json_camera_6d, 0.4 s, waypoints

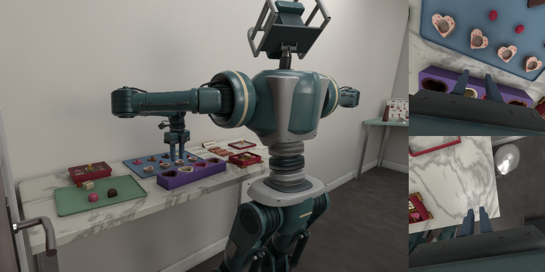R 435 -18 1429, -4 97 25, 78 -12 61, 13. L -120 96 1120, -3 97 26, 68 -17 71, 36. Base. Camera 1331, 3 -97 -25
{"right": {"position": [0.435, -0.018, 1.429], "rotation": [-0.621, -0.217, 0.753, 0.783, -0.123, 0.610], "gripper": 0.013}, "left": {"position": [-0.120, 0.096, 1.120], "rotation": [-0.732, -0.193, 0.653, 0.681, -0.171, 0.712], "gripper": 0.036}, "base": [0.000, 0.000, 0.000]}

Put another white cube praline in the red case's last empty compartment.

{"right": {"position": [0.435, -0.018, 1.429], "rotation": [-0.620, -0.216, 0.754, 0.784, -0.124, 0.609], "gripper": 0.013}, "left": {"position": [-0.249, 0.111, 1.047], "rotation": [-0.768, -0.189, 0.612, 0.639, -0.175, 0.749], "gripper": 0.036}, "base": [0.000, 0.000, 0.000]}
